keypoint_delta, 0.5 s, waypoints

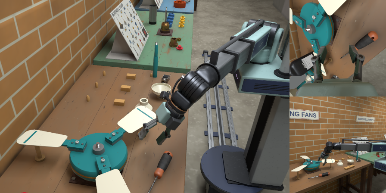R 32 589 662, -52 85 -2, 83 51 24, 63. Base. Camera 1601, 1 54 84, 100 -2 0

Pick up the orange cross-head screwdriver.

R513518540555548493575495411 B500500500
